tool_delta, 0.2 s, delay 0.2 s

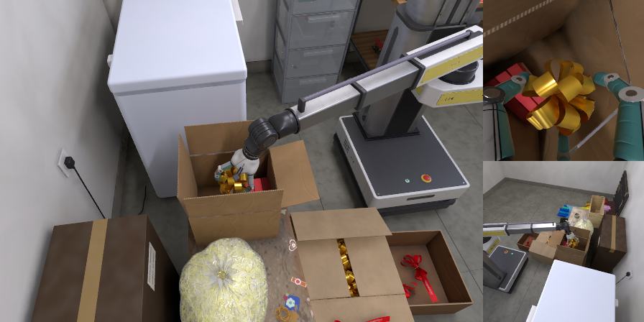R -47 940 646, -38 93 -3, -55 -19 82, 107, tips 0 -62 147, 53 30 147, -53 30 147. Camera 1184, -2 79 61, 100 3 0

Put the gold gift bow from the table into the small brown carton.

R540536537512479500485t500510500i486492500m515491500
